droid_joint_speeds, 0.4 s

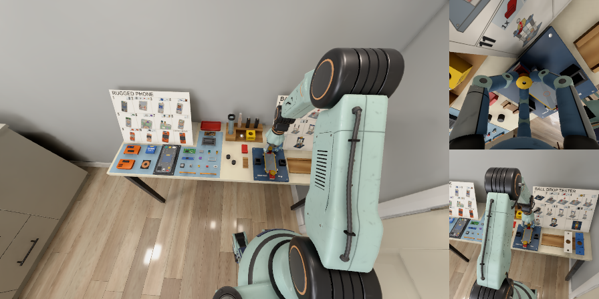R joints 11 39 103 3 30 162, 471 -99 53, 0 0 -100, -100 -7 0, 22, tips 0 -19 145, 17 10 145, -16 9 145. Torso joints 286. Base. Camera 41 202 744, 54 -6 -84, -11 -99 0

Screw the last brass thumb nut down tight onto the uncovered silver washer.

[0.00, 0.00, 0.01, 0.00, 0.00, 0.13, 0.95, 0.000, -0.016, 0.007, 0.024, 0.013, 0.014, -0.021, 0.013, 0.014, 0.000, 0.000, 0.000, 0.000]
